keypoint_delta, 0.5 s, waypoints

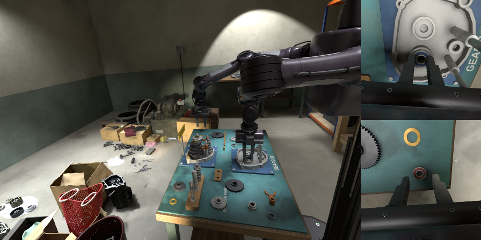R 93 462 1093, 0 100 0, -97 0 25, 39. L 261 464 698, 0 100 -1, 97 0 -25, 20. Base. Camera 508, -4 35 94, 99 10 0

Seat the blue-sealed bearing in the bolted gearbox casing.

R500500500 L500501500522500494478500506 B500500500
